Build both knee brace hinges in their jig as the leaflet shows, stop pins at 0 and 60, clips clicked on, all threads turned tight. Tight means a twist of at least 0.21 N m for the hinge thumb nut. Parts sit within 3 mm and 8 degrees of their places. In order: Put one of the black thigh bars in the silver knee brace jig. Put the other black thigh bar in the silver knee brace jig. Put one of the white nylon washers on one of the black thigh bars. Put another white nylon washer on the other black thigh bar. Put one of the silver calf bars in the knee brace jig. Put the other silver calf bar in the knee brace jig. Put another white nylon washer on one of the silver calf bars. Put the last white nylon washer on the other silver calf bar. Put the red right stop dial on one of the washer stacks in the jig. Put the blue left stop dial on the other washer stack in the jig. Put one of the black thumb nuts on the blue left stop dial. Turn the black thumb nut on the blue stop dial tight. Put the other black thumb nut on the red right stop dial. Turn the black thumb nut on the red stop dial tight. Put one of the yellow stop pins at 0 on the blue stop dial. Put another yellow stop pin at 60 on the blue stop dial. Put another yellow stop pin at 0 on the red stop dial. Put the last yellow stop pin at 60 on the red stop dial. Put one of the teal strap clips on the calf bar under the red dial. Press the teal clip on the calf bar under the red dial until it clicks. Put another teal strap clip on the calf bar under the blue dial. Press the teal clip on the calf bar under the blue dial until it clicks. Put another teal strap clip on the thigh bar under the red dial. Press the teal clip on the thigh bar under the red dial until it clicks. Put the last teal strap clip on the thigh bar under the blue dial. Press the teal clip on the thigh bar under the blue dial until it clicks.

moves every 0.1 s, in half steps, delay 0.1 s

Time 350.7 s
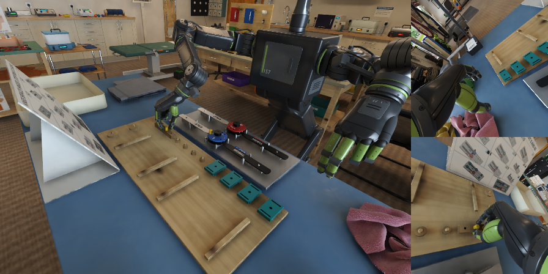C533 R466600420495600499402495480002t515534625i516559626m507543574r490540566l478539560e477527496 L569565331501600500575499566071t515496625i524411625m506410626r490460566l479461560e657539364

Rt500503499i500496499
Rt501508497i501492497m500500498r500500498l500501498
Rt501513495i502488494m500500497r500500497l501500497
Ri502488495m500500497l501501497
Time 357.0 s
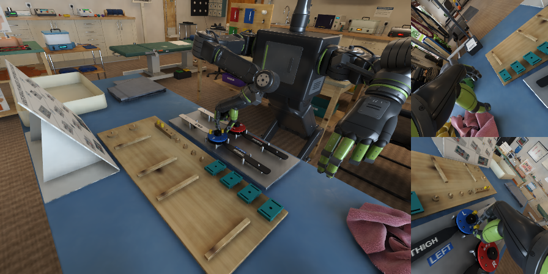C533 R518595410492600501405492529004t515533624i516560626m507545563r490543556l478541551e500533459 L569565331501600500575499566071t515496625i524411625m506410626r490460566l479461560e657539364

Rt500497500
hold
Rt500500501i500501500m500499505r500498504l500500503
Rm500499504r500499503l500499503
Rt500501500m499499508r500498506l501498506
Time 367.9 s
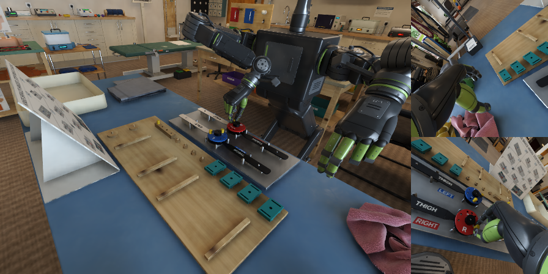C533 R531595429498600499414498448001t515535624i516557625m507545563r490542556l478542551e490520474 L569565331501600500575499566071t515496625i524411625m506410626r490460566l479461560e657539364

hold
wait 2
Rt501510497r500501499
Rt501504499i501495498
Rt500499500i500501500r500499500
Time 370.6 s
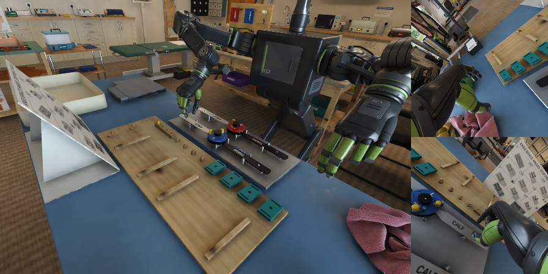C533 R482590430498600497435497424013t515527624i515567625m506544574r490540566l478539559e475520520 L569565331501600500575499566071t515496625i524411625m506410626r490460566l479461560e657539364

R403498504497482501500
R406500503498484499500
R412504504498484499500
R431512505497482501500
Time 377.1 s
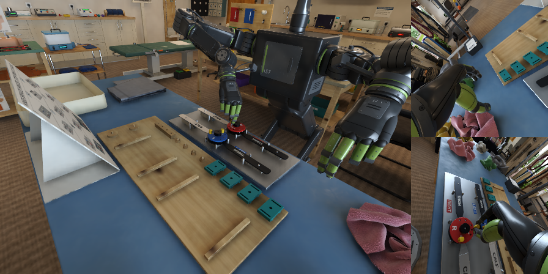C533 R528589419501600495516495401001t515535624i516557625m506545563r490542556l478542551e478518501 L569565331501600500575499566071t515496625i524411625m506410626r490460566l479461560e657539364

hold
R499502504
R499504504498498499500
R499506504
R499506504
R499506504
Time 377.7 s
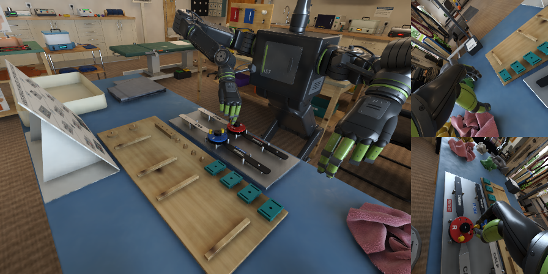C533 R527591419501600495516495402001t515535624i516557625m506545563r490542556l478542551e477519502 L569565331501600500575499566071t515496625i524411625m506410626r490460566l479461560e657539364

R499506502
R499504502
R501502503
hold
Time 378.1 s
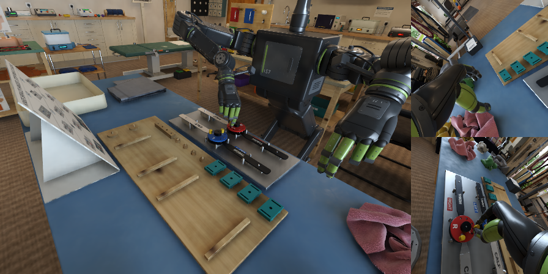C533 R527592419501600495516495402001t515535624i516557625m506545563r490542556l478542551e477520502 L569565331501600500575499566071t515496625i524411625m506410626r490460566l479461560e657539364

hold
R499498502
hold
hold
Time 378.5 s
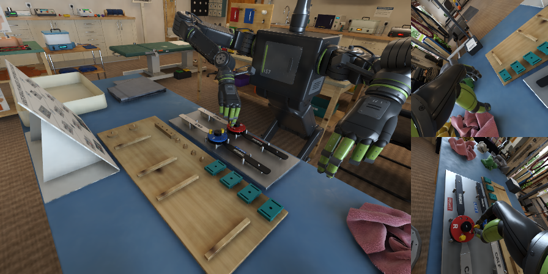C533 R527592419501600495516495402001t515535624i516557625m506545563r490542556l478542551e477520502 L569565331501600500575499566071t515496625i524411625m506410626r490460566l479461560e657539364

R501502503499502502500
R501508503
R501510503
R499510502
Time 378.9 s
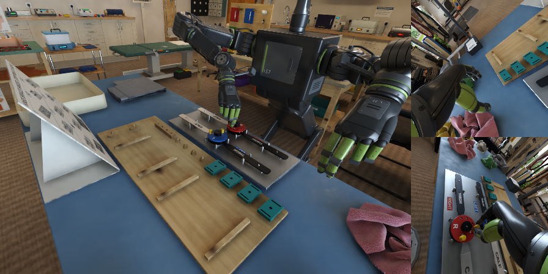C533 R527594419501600495516495401001t515535624i516557625m506545563r490542556l478542551e477522501 L569565331501600500575499566071t515496625i524411625m506410626r490460566l479461560e657539364

R500508500
R500506500
R501504503
R501498503
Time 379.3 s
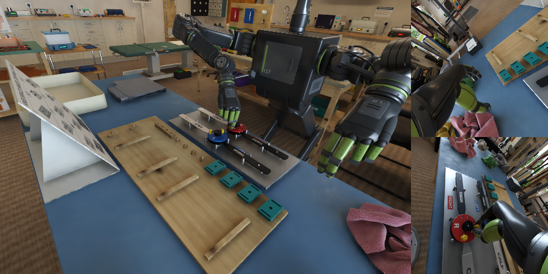C533 R527595419501600494516494401001t515535624i516557625m506545563r490542556l478542551e476523501 L569565331501600500575499566071t515496625i524411625m506410626r490460566l479461560e657539364

hold
R499498502
hold
hold
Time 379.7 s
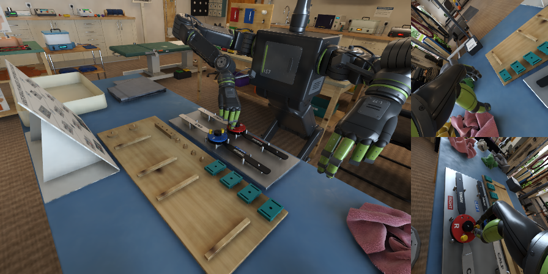C533 R527595419501600495516495401001t515535624i516557625m506545563r490542556l478542551e476523501 L569565331501600500575499566071t515496625i524411625m506410626r490460566l479461560e657539364

hold
Rt501506498i501493497
Rt500501500i500499500
Rt500498500i500502500
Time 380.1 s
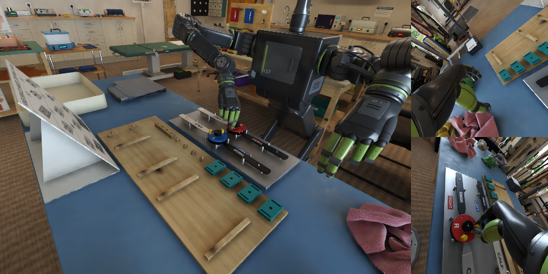C533 R527595419501600495516495401001t515535624i516557625m506545563r490542556l478542551e476523501 L569565331501600500575499566071t515496625i524411625m506410626r490460566l479461560e657539364

Rt500496500i500504500
hold
Rt500498500
hold
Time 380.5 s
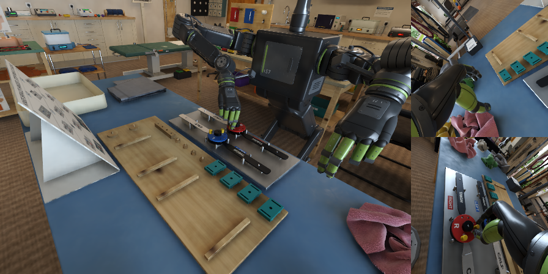C533 R527595419501600495516495401006t515531624i516561625m506545563r490542556l478542551e476523501 L569565331501600500575499566071t515496625i524411625m506410626r490460566l479461560e657539364

Rt500499500
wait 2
R501490503t500495500i499504500m500498503r500500503l500499503
R501482503t500494501m500498505r500499504
R500474504t500497501i499504500m500499508r500497504l501498506
R499472504t501500500r500498505l500499504
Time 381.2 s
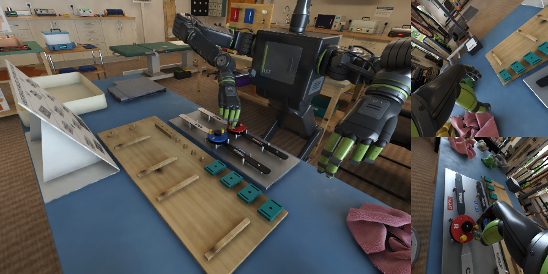C533 R527593419501600495516494401012t514526624i515565625m506543567r490542559l478541553e477520501 L569565331501600500575499566071t515496625i524411625m506410626r490460566l479461560e657539364

R499478502m500500504r500499505l500500503
R499486502m500500502l500500502
R501494503m500500502r500500502
Rr500500502l501500501
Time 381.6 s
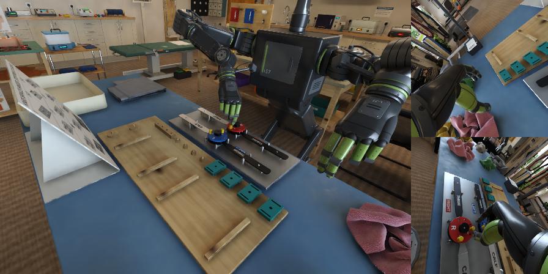C533 R527589419501600494516494401012t515527624i515566625m506543572r490540564l478540558e477518502 L569565331501600500575499566071t515496625i524411625m506410626r490460566l479461560e657539364

R501498503m500501502l501500501
hold
Rl500499501 B499501500
B493507500
B484516500
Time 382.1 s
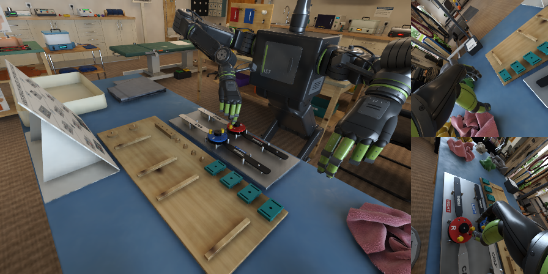C533 R527589419501600494516494401012t515527624i515566625m506544574r490540566l479539559e479518502 L569565331501600500575499566071t515496625i524411625m506410626r490460566l479461560e659539364

B478522499
B479521500
B488512500
hold
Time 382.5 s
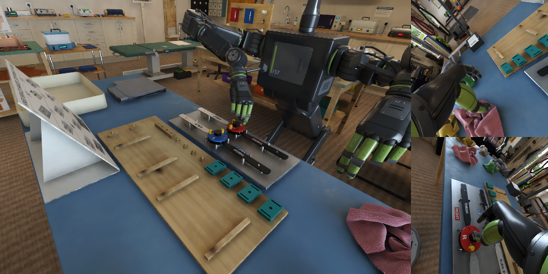C533 R541588418500600494516494401012t515527624i515566625m506544574r490540566l479539560e490518501 L583565330500600500575500566071t515496625i524411625m506410626r490460566l479461560e670539363

hold
hold
hold
hold
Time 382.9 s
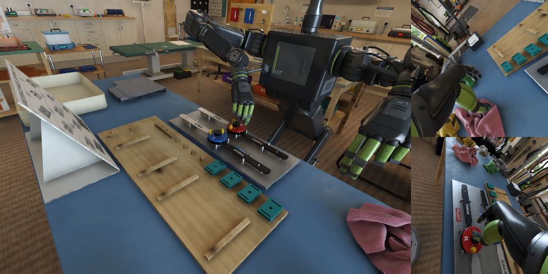C533 R538589418501600494515494401012t515527624i515566625m506544574r490540566l479539560e489518502 L579565330502600500575499566071t515496625i524411625m506410626r490460566l479461560e669539363

hold
hold
hold
hold
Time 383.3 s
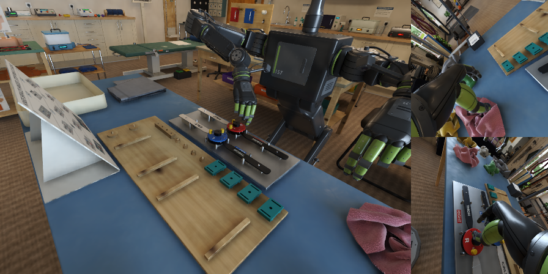C533 R540589418500600495516495401012t515527624i515566625m506544574r490540566l479539560e490518501 L581565330501600500575499566071t515496625i524411625m506410626r490460566l479461560e669539363

hold
Rt500498501i500504501m500500502
Rt499487502i500516502m499501516
Rt499473502i502527501m498519539
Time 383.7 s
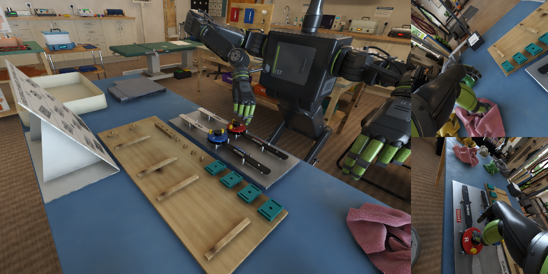C533 R539589418501600495515494401015t515526625i515569626m506543576r490540566l479539560e490518501 L581565330501600500575499566071t515496625i524411625m506410626r490460566l479461560e669539363

Rt500467499i505529499m497550546
Rt501473496i507522497m499558532
Ri507513497m502538510
Rt500494498m503520500
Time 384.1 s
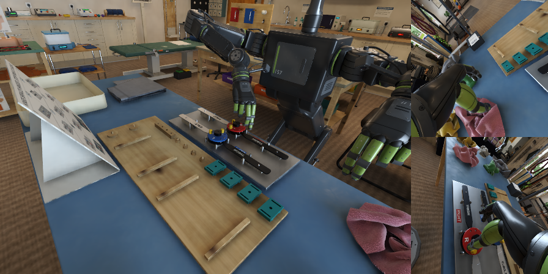C533 R539589418501600495516495401092t515491624i521601626m504595626r490540566l479539560e490518501 L581565330501600500575499566071t515496625i524411625m506410626r490460566l479461560e669539363

hold
hold
Rm500501500
hold
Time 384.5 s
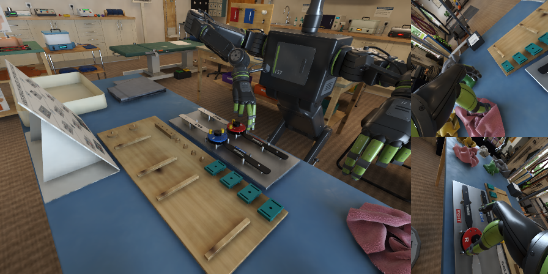C533 R539589418501600495515494401096t515488623i524604625m506606625r490540566l479539560e490518501 L581565330501600500575499566071t515496625i524411625m506410626r490460566l479461560e669539363

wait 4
R500498500500502500500t500502501i500499500m500498500
R493498491500516500500t500516501i500488500m500487500
R486498477500530500500
R477498461501538498500i500492499m500488500
R468498444503538499500t500503500i500498499
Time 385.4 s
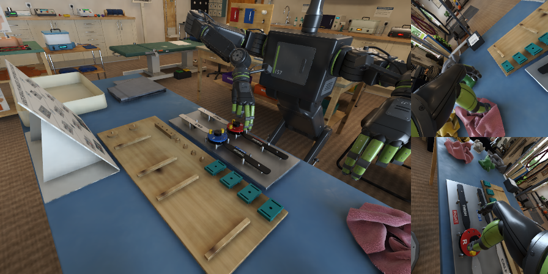C533 R537589414500600495501495400075t515503624i524592625m506595625r490540566l479539560e490519496 L581565330501600500575499566071t515496625i524411625m506410626r490460566l479461560e669539363

R459498430502538501500i500498500
R455498419502538501500
R452498416501538498500
R452498416500538500500
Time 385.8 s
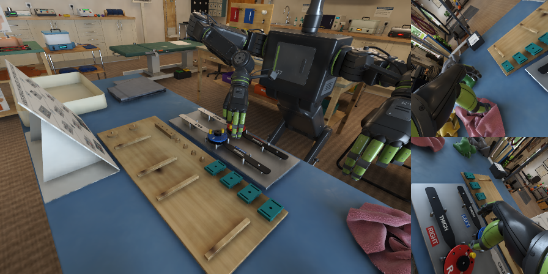C533 R528589398500600498472498404071t515504624i524590625m506590625r490540566l479539560e495521483 L581565330501600500575499566071t515496625i524411625m506410626r490460566l479461560e669539363

R451500418500538500500
R451504418500538500500
R452510420500538500500
R458516427500538500500
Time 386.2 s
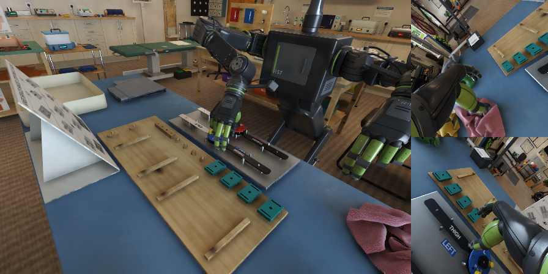C533 R516590379500600499446499416071t515504624i524590625m506590625r490540566l479539560e504525469 L581565330501600500575499566071t515496625i524411625m506410626r490460566l479461560e669539363

R470526447500538500500e547540441
R483534472502536501500e538554455
R491528490501522503500e521550474
R496518499e508530490
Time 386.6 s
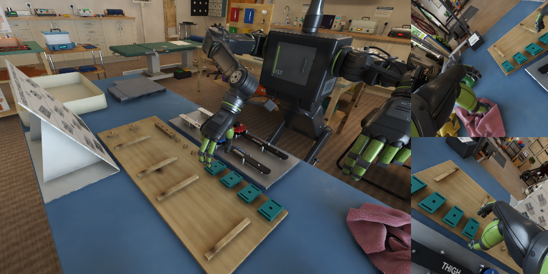C533 R511597369500600501426501433071t515504624i524590625m506590625r490540566l479539560e511535459 L581565330501600500575499566071t515496625i524411625m506410626r490460566l479461560e669539363

R499506502
hold
hold
R501498503
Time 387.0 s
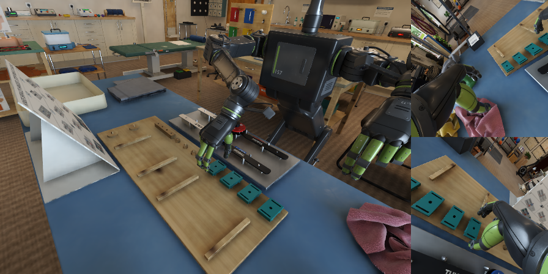C533 R510599369499600501425500434071t515504624i524590625m506590625r490540566l479539560e511536459 L581565330501600500575499566071t515496625i524411625m506410626r490460566l479461560e669539363

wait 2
R499506504
R499514504e500520500
R499518502e498528499
R501518503e503528499
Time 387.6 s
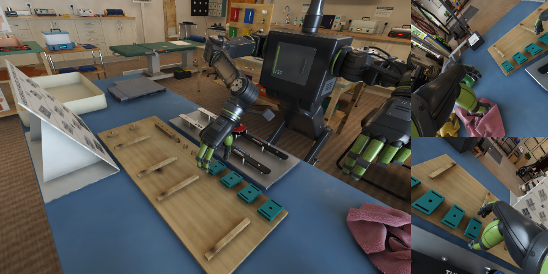C533 R510601369499600500425500434071t515504624i524590625m506590625r490540566l479539560e511539459 L581565330501600500575499566071t515496625i524411625m506410626r490460566l479461560e669540363

R501514503e502522501
R499510504498500499500e499522502
Re499516502
R501498503
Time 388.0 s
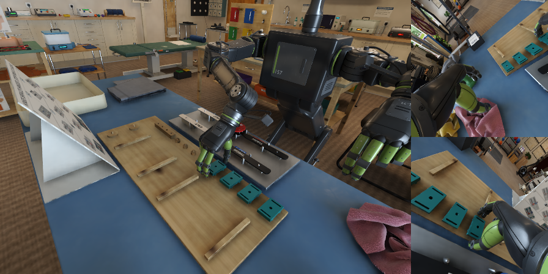C533 R510604369500600500425500434071t515504624i524590625m506590625r490540566l479539560e510543460 L581565330501600500575499566071t515496625i524411625m506410626r490460566l479461560e669539363

R501498503500500500500
Rt500505500i500494500m500494500
Rt500511500i500488500m500488500
Rt500511500i500489500m500488500
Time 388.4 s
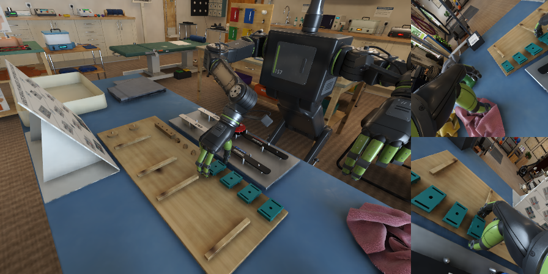C533 R510604369500600500425500434065t515506625i524586625m506587625r490540566l479539560e511543460 L581565330501600500575499566071t515496625i524411625m506410626r490460566l479461560e670539363

Rt500504500i500495500m500495500
Ri500499500m500500499
Rt501508499i500497499m500497499r500501498l500501499
Rt501515499i499494500m500494499r500500497l501500497
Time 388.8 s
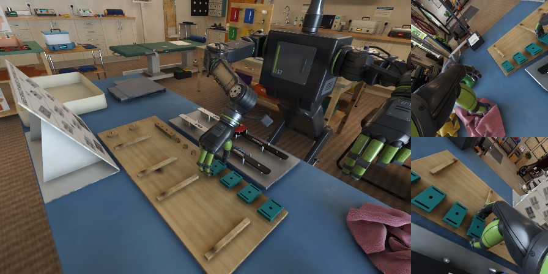C533 R510604369500600500425500434055t515510625i524580625m506581625r490540566l479539559e511543460 L581565330501600500575499566071t515496625i524411625m506410626r490460566l479461560e670539363

Rt501516498i499492499m500493499r500500497l501501497
Rt501517498i499490499m500491499r500500497
Rr500500497l501500498
Rr500500497l500500498
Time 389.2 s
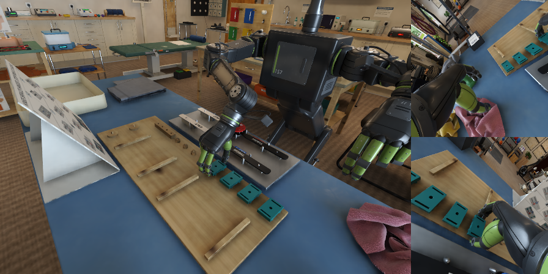C533 R510604369500600500425500434053t515512624i524580625m507580625r490540562l479540556e511543460 L581565330501600500575499566071t515496625i524411625m506410626r490460566l479461560e670539363

Rr500500497l500500498
hold
R499496502t500517498r500501497l500501498
R501486503
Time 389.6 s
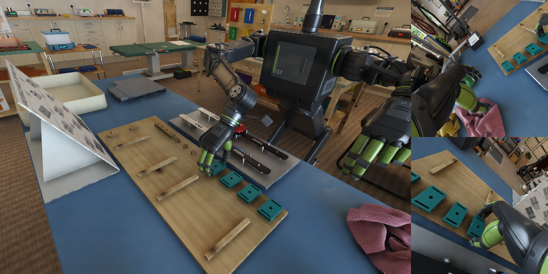C533 R510604369500600500425500434053t515512624i524580625m507580625r490540559l479540554e511543460 L581565330501600500575499566071t515496625i524411625m506410626r490460566l479461560e670539363

R500474504e497500501
R499458513r499501499l500501498e490496509 Le500502500
R498446527e480482518
R493440555e458470539
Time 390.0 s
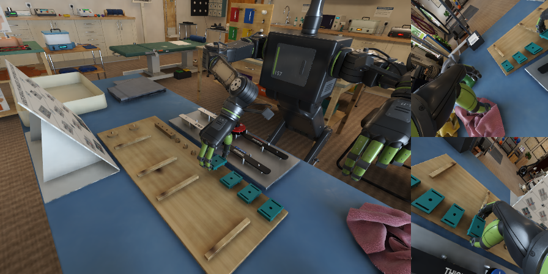C533 R510596371500600500425500434053t515512624i524580625m507580625r490542557l478541551e508541462 L581565330501600500575499566071t515496625i524411625m506410626r490460566l479461560e669539363

R491456587r500501499
R489468603
R488486610
R488494610
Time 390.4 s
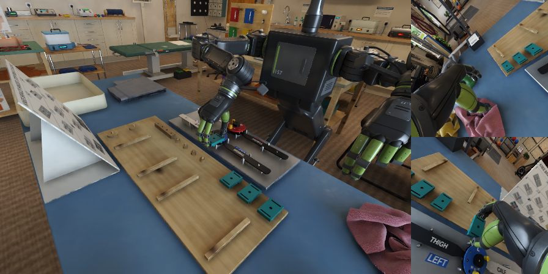C533 R508589392500600499425499434053t515512624i524580625m507580625r490542556l478542551e495537479 L581565330501600500575499566071t515496625i524411625m506410626r490460566l479461560e670539363

R488498610
R488500611
R488500611
R488500611
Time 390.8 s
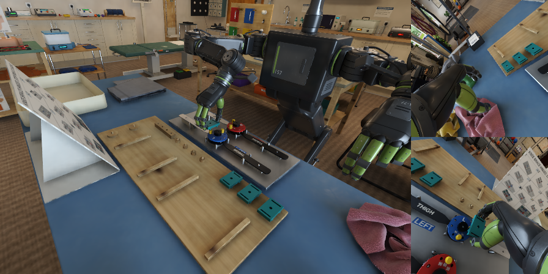C533 R506589415500600499425499434053t515512624i524580625m507580625r490542556l478542551e487536499 L581565330501600500575499566071t515496625i524411625m506410626r490460566l479461560e670539363

R488500611
R488500611
R488502610
R489504608
